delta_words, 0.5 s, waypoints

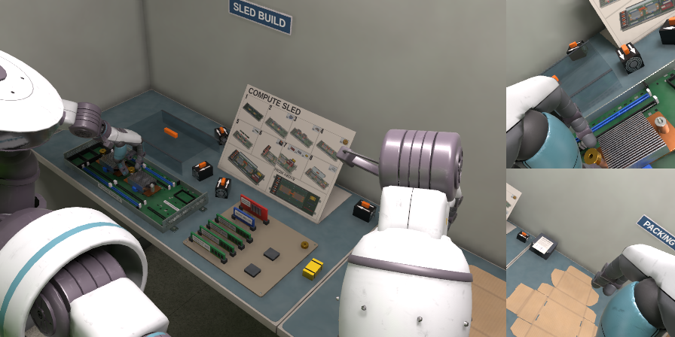R 266 602 614, 0 100 0, 67 0 75, 119, tips 21 -14 152, 30 130 154, 6 130 155. L -366 1075 1411, 0 100 1, -66 0 -75, 12, tips 19 -35 153, 25 -81 155, 9 -56 92. Base. Camera 1133, 1 60 80, 100 -2 0

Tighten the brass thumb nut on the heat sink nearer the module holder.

R right 0t500500500i500500500 L right 0 close 12t500485497i500515497m500500500 B500500500
